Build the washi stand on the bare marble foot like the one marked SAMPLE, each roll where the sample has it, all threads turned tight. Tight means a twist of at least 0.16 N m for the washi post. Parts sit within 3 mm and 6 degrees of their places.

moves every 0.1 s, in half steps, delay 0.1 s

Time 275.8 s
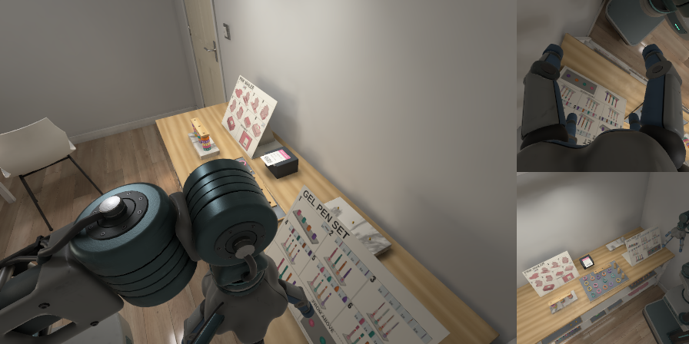C540 R494609287500600500474500597160t500407658i593500658m500593658r407500658e429559260

hold
E495501
E483503
E465505
E443508
E421512
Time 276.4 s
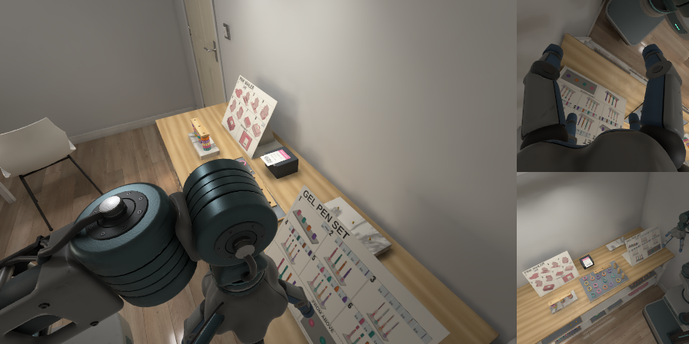C540 R494609287500600500474500597160t500407658i593500658m500593658r407500658e429559260

E400515
E381518
E364521
E348523
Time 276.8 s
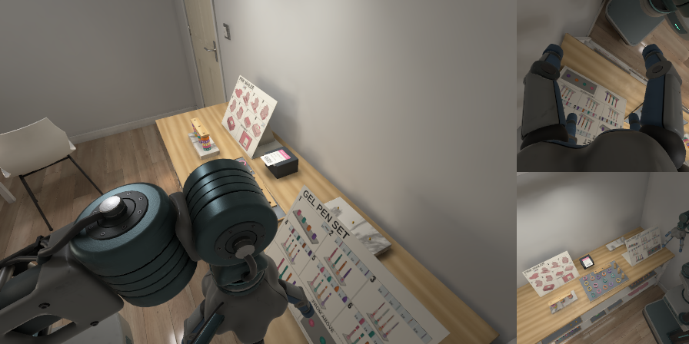C540 R494609287500600500474500597160t500407658i593500658m500593658r407500658e429559260

E336525
E326527
E319528
E315528
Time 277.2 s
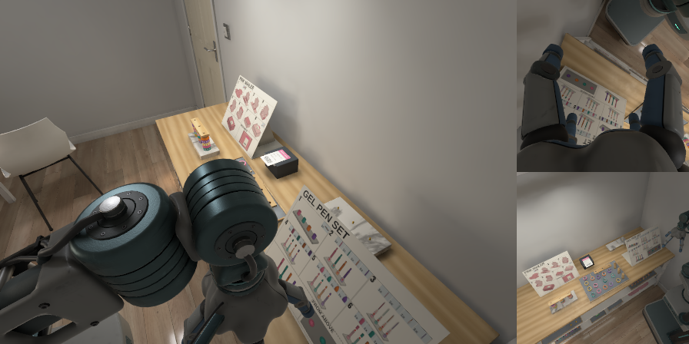C540 R494609287500600500474500597160t500407658i593500658m500593658r407500658e429559260

E314528
E316528
E322528
E330526
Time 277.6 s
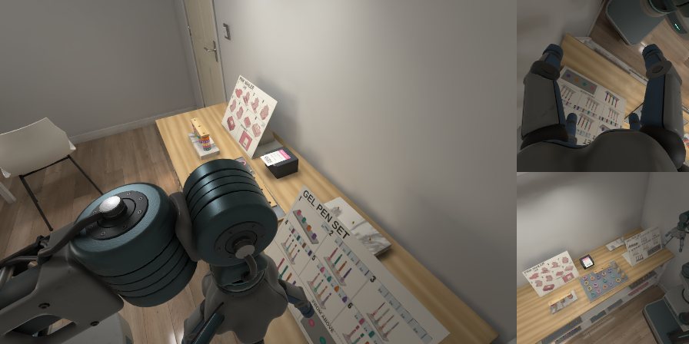C540 R494609287500600500474500597160t500407658i593500658m500593658r407500658e429559260

E342524
E356522
E372520
E391517
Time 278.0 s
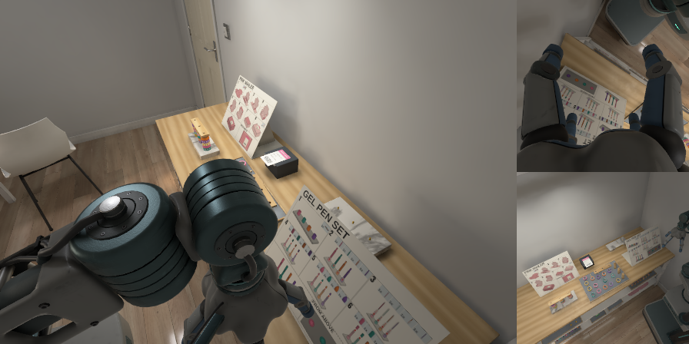C540 R494609287500600500474500597160t500407658i593500658m500593658r407500658e429559260

E411513
E433510
E456507
hold
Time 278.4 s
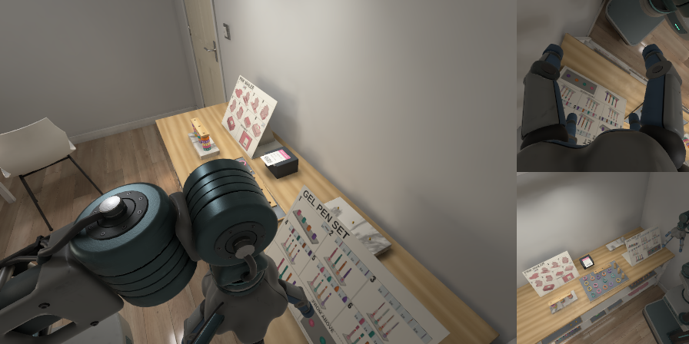C540 R494609287500600500474500597160t500407658i593500658m500593658r407500658e429559260

hold
hold
hold
hold
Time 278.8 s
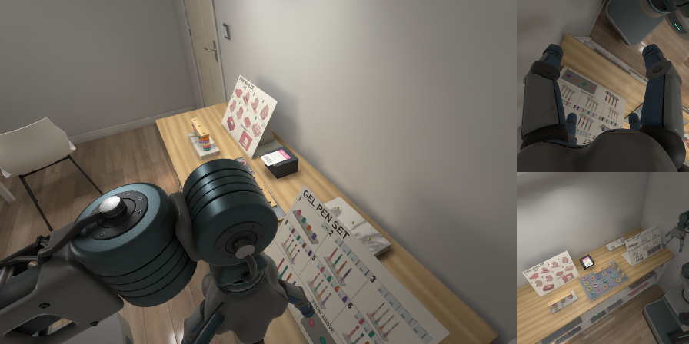C540 R494609287500600500474500597160t500407658i593500658m500593658r407500658e429559260

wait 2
E503499
E515498
E535496
E558493
E582490
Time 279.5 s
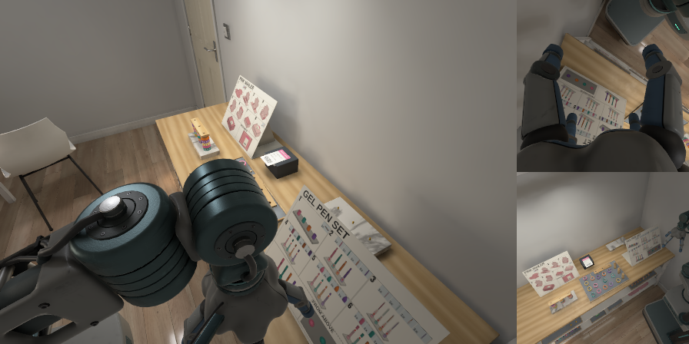C540 R494609287500600500474500597160t500407658i593500658m500593658r407500658e429559260

E605488
E626485
E644483
E659482
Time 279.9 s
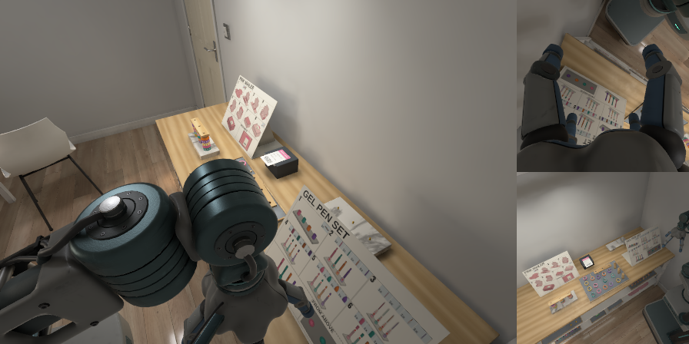C540 R494609287500600500474500597160t500407658i593500658m500593658r407500658e429559260

E670480
E678479
E682479
E682479
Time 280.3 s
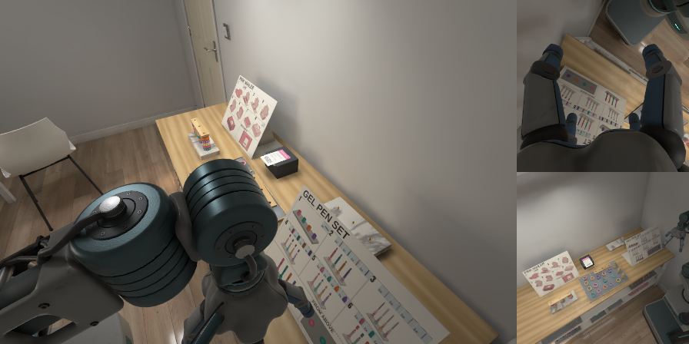C540 R494609287500600500474500597160t500407658i593500658m500593658r407500658e429559260

E678480
E670480
E658481
E643483
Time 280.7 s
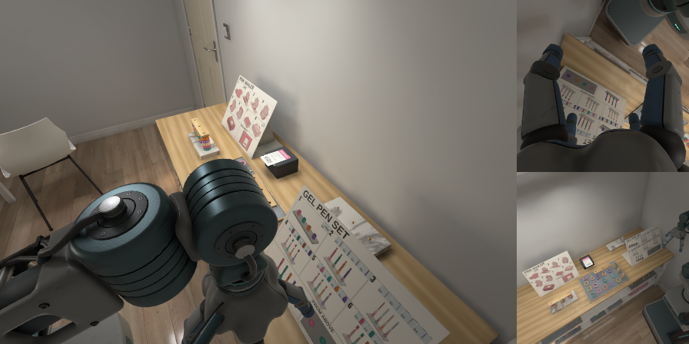C540 R494609287500600500474500597160t500407658i593500658m500593658r407500658e429559260

E625486
E605488
E582491
E557493
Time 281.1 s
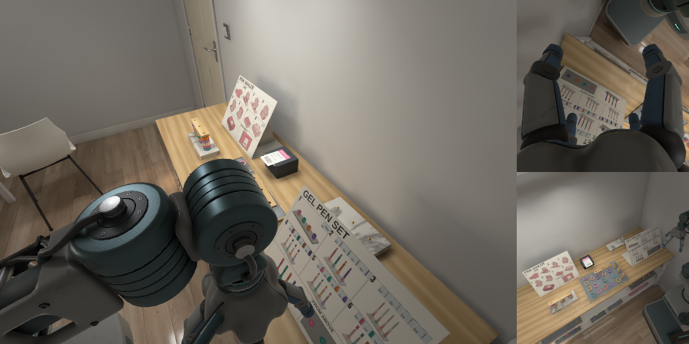C540 R494609287500600500474500597160t500407658i593500658m500593658r407500658e429559260

hold
hold
hold
hold
